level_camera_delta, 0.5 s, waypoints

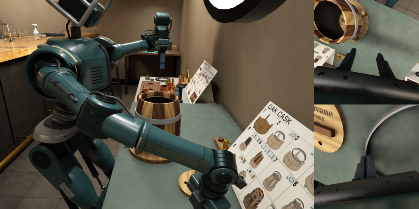R 131 507 465, -13 96 25, 48 28 -83, 3. L 26 204 1022, 2 99 -17, -14 17 97, 52. Base. Camera 531, 1 36 93, 100 -4 0

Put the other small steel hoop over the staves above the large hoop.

R496456507499498500497 L500500500 B500500500
